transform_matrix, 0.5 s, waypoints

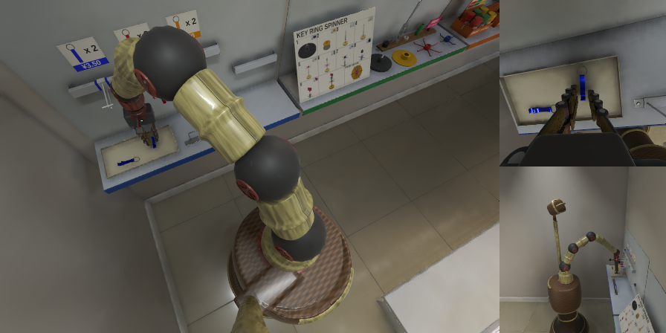R 688 159 49, 8 8 -99, -32 -94 -10, 22. Base. Camera 29 155 826, 35 -28 -89, -61 -79 0
matrix: 0.943 -0.324 0.078 0.688 -0.330 -0.940 0.083 0.159 0.047 -0.104 -0.994 0.049; gripper: 0.022
base: 0.000 0.000 0.000

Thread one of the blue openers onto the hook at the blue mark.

matrix: 0.942 -0.323 0.087 0.691 -0.330 -0.940 0.085 0.162 0.054 -0.108 -0.993 0.027; gripper: 0.000
